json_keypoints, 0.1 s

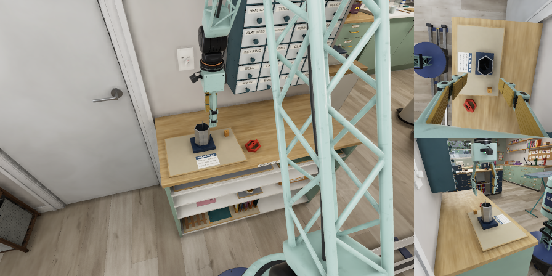R 736 -1 216, 1 0 -100, 100 -8 1, 99. Camera 58 191 793, 67 -17 -72, -25 -97 0
{"arm": {"points": [734.6, -1.5, 335.5, 676.7, 3.5, 214.8, 795.5, -6.1, 216.3]}}

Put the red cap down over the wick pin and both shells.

{"arm": {"points": [722.4, -49.6, 344.5, 664.1, -39.2, 224.3, 781.6, -59.2, 224.7]}}
